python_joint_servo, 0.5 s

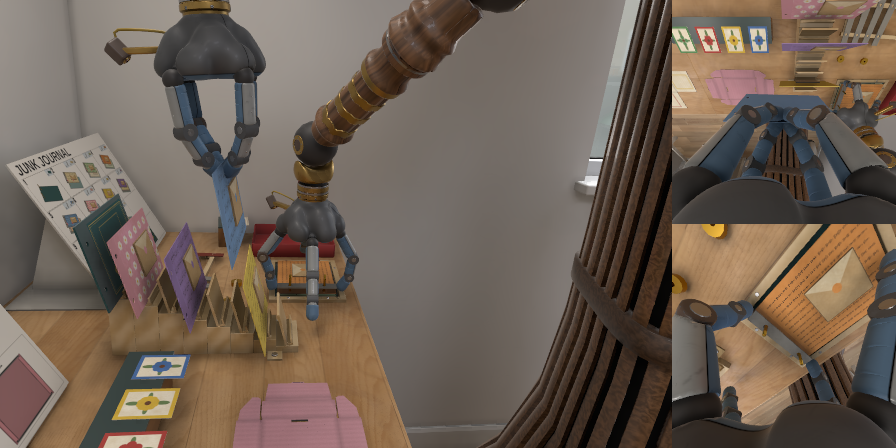R joints -73 80 132 105 114 51 -60, 504 -40 33, 2 -5 -100, -96 -29 -1, 119, tips 0 -70 180, 141 0 162, 0 69 179, -142 0 161. L joints 48 110 -117 118 -77 59 33, 565 229 315, -10 -3 -99, 88 -47 -7, 1, tips 0 9 178, 10 -1 178, 0 -12 178, -10 -2 178. Torso joints 503. Base. Camera 317 799 434, 15 -94 -30, -98 -18 6
right.servo_j([-1.279, 1.393, 2.303, 1.832, 1.987, 0.890, -1.048])
right.gripper.move(0.119)
right.move_thumb(0.000, -0.070, 0.180)
right.move_index(0.141, 0.000, 0.162)
right.move_middle(0.000, 0.069, 0.179)
right.move_ring(-0.142, 0.000, 0.161)
left.servo_j([0.834, 1.913, -2.035, 2.065, -1.347, 1.030, 0.574])
left.gripper.move(0.001)
left.move_thumb(0.000, 0.009, 0.178)
left.move_index(0.010, -0.001, 0.178)
left.move_middle(0.000, -0.012, 0.178)
left.move_ring(-0.010, -0.002, 0.178)
torso.move(0.503)
base.move(0.000, 0.000, 0.000)

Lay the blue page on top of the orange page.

right.gripper.move(0.195)
right.move_thumb(0.000, -0.109, 0.179)
right.move_index(0.110, 0.000, 0.179)
right.move_middle(0.000, 0.109, 0.179)
right.move_ring(-0.109, 0.000, 0.179)
left.gripper.move(0.000)
left.move_thumb(0.000, -0.015, 0.162)
left.move_index(-0.020, 0.001, 0.156)
left.move_middle(0.005, 0.015, 0.158)
left.move_ring(0.018, 0.002, 0.159)
